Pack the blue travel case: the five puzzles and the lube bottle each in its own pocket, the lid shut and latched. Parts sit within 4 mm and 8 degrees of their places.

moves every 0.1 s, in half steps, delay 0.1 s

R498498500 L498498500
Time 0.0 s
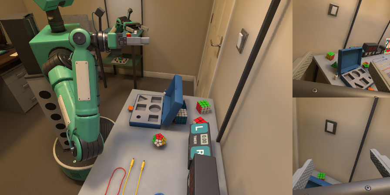C538 R499552396599508515517464408110e442628342 L490579530564507424424490435110e405628629

R498494500 L498494500
R496482500e500486500 L496484500e500486500
R496468500e500472502 L496468500e500470500
R496456500e500458500 L496454500e502460500
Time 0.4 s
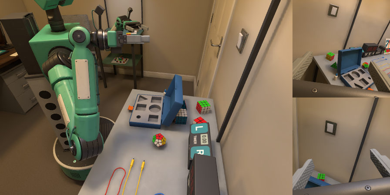C538 R499551396598508515517464408110e443627342 L490578530564508424424489436110e405627629

R498448500e500446494 L498446500e508456497
R498446500e500446494 L498448500e506454500
R498454500e500456500 L498456500e502458500
R496460502e500462502 L498460500e500460500
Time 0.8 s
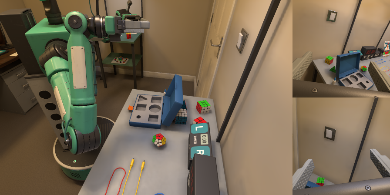C538 R499539396598508515517464408110e443616341 L490566530564507424424489436110e406618629

R496460502e500462502 L498460500e500462498
R496456500e500460502 L496458502e500460500
R498456500e500460500 L496456500e500460500
R498458500e500460500 L498456500e502460500
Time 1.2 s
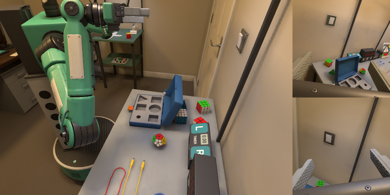C538 R499530396598508515517464408110e443607341 L490558531564507424424489435110e406609629

R498460500e500462500 L498460500e502462498
R496464500e500468504 L498464500e498464498
R496474500e499482508 L496474500e492470499
hold
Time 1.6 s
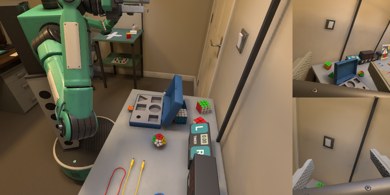C538 R499523396598508515517464408110e443599341 L490550530564507424424489435110e406600629

hold
hold
hold
hold
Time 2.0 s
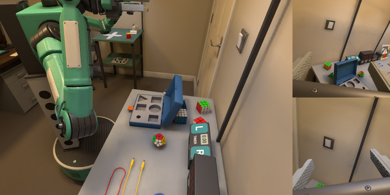C538 R499522396598508515517464408110e442598342 L490549530564507424424489435110e405598629

B500499499
B501496491
B503490476
B504482460
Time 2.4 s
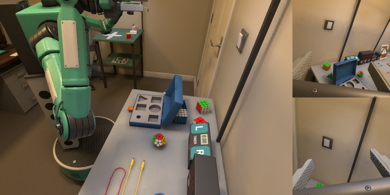C538 R498522394599508514516464408110e441598341 L491549529563507423424489436110e406598628

B505476448
B506472438
B507469431
B507468429
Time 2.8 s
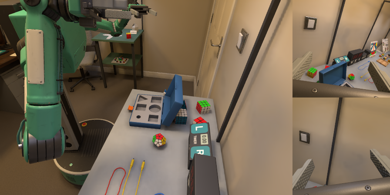C538 R486522361600508497500464407110e424598322 L502549496549507413414489450110e432598611

B507469431
B506472436
B505475445
B504481458
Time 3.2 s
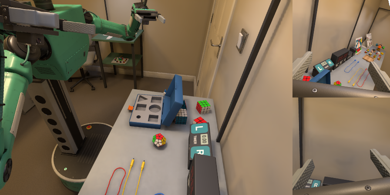C538 R466522327597508477482464408110e396598301 L508549455531508405406489469110e463598583

B503488472
hold
hold
hold
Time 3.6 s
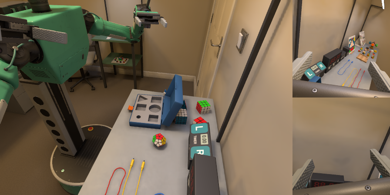C538 R457522317595508471476464410110e382598293 L507549442524508403404490475110e474598568

hold
R498500496
hold
hold
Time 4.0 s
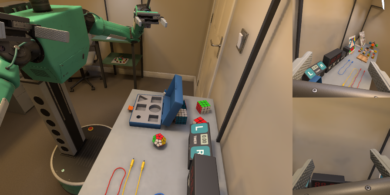C538 R457522317595508471475464410110e382598294 L508549443524508403404489475110e474598569

hold
L506508502502500500468
L518522499506500502500
L536544493514502501500
